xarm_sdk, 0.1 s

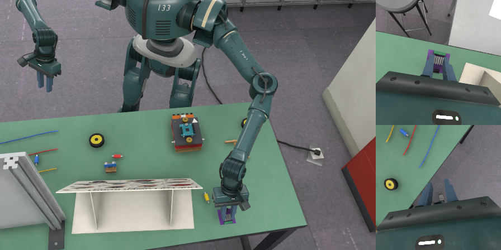R 445 -274 157, 32 -4 -95, -10 -100 0, 29. L 582 543 81, 33 22 -92, 53 -85 -1, 21. Base. Camera 1030 477 1194, -54 -15 -83, -40 91 9
right.set_servo_cartesian([445.3, -274.1, 156.6, 179.7, -18.7, -5.5])
right.set_gripper_position(223)
left.set_servo_cartesian([581.6, 543.0, 80.7, -179.4, -23.0, 32.0])
left.set_gripper_position(161)
base.move(0.0, 0.0, 0.0)

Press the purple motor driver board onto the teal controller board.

right.set_servo_cartesian([445.0, -273.7, 156.8, 179.7, -18.7, -5.4])
left.set_servo_cartesian([581.2, 543.5, 80.7, -179.5, -23.1, 32.1])
left.set_gripper_position(0)
base.move(-5.5, -2.1, 2.6)
